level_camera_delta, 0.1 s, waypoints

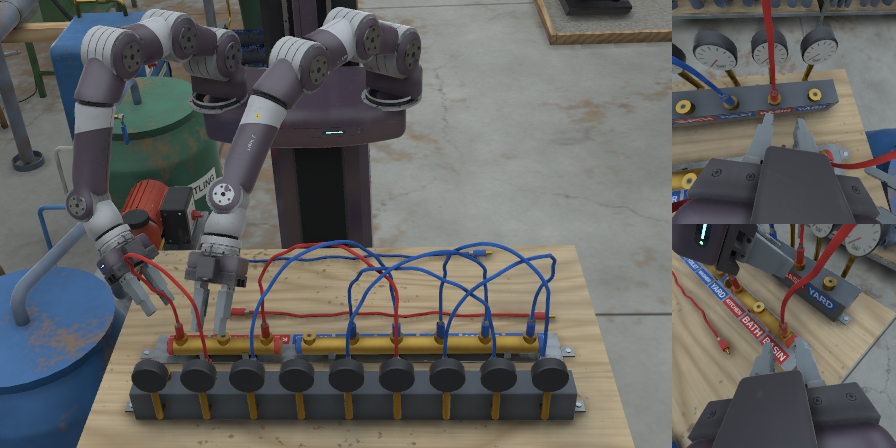R -377 988 1204, 54 68 -50, -63 -7 -77, 31. L -270 963 1105, -18 73 -66, -95 6 31, 31. Base. Camera 1084, -3 57 82, 100 5 0

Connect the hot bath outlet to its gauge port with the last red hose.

R494495506503496508500 L504491521504503495500 B500500500
